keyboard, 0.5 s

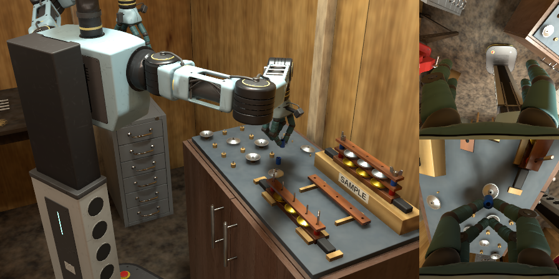R 190 687 1257, 1 100 0, -79 1 -62, 9, tips 19 -14 131, 19 12 131, -19 4 131, -19 -6 130. L -287 498 1615, 0 100 0, 81 0 -59, 112, tips 19 66 131, 19 -66 131, -19 -66 131, -19 66 131. Base. Camera 831, -1 48 88, 100 2 0

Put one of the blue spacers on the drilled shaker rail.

R> a27 s75 e11 x9
